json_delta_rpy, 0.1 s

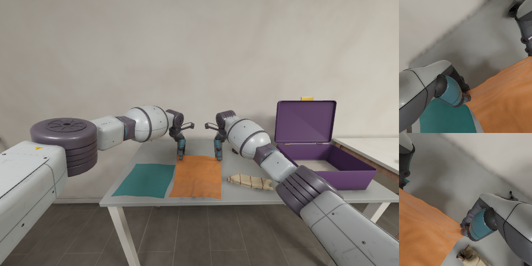R 966 -113 906, -37 1 -93, 93 -2 -37, 0, tips 20 48 153, 29 61 154, 6 60 154. L 969 112 908, -37 1 -93, -93 1 37, 0, tips 23 -49 153, 32 -63 155, 6 -58 153. Base. Head 0 24. Camera 239 0 1390, 91 0 -41, 0 -100 0

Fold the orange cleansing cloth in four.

{"right": {"position": {"x": -0.7, "y": -0.6, "z": 0.1}, "rotation": {"roll": -0.4, "pitch": -1.1, "yaw": 0.0}}, "left": {"position": {"x": -0.8, "y": 0.0, "z": 0.9}, "rotation": {"roll": 0.0, "pitch": -1.0, "yaw": 0.0}}}
